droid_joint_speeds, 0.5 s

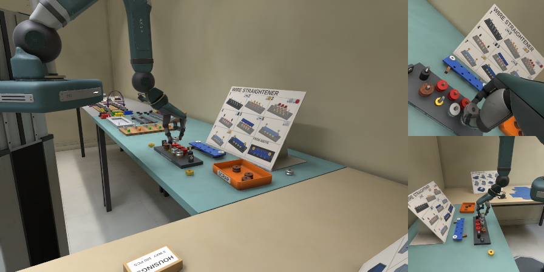R joints -34 39 140 -35 -1, 384 233 93, 0 -1 -100, 83 56 0, 12, tips 15 27 124, 16 64 126, 7 45 63. Torso joints 730. Base. Camera 631 -688 331, -14 96 -24, 99 15 0

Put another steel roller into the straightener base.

[-0.24, 0.15, -0.06, -0.10, 0.01, 1.00, 0.000, 0.000, 0.000, 0.000, 0.000, 0.000, 0.000, 0.000, 0.000, 0.000, 0.000, 0.000, 0.000]
